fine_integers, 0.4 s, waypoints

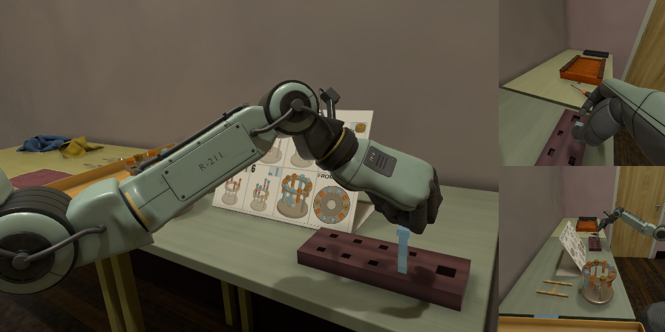R 793 -254 136, 51 15 -85, 28 -96 0, 13, tips 20 33 149, 20 79 150, 8 52 89, -13 49 80. Base. Camera 297 -530 397, 56 77 -29, 79 -61 -9
79306,-25368,13613,-29173,-4079,-8340,1334,1996,3339,14854,2037,7932,15003,752,5234,8922,-1343,4852,7977,0,0,0

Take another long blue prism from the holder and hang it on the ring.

79305,-25333,12077,-29177,-4088,-8336,1331,1982,3321,14856,2029,7807,15000,786,5219,8914,-1343,4851,7986,-12,0,4
